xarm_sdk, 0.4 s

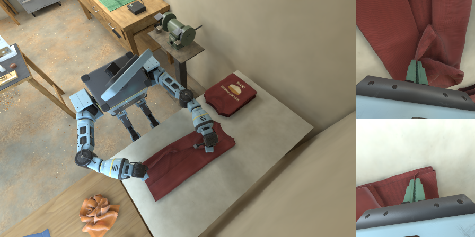R 558 -183 31, -22 0 -98, -98 2 22, 2. L 682 258 55, -12 7 -99, -84 53 14, 3. Base. Camera 945 -70 1215, -42 23 -88, 58 81 -7
right.set_servo_cartesian([558.2, -183.4, 30.9, 167.3, -0.4, -91.2])
right.set_gripper_position(19)
left.set_servo_cartesian([682.0, 258.5, 55.1, 172.2, -0.4, -122.1])
left.set_gripper_position(25)
base.move(0.0, 0.0, 0.0)

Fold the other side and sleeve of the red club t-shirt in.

right.set_servo_cartesian([564.6, -187.0, 29.2, 157.2, -0.6, -90.1])
right.set_gripper_position(0)
left.set_servo_cartesian([682.7, 262.8, 51.6, 171.5, -0.5, -122.6])
left.set_gripper_position(19)
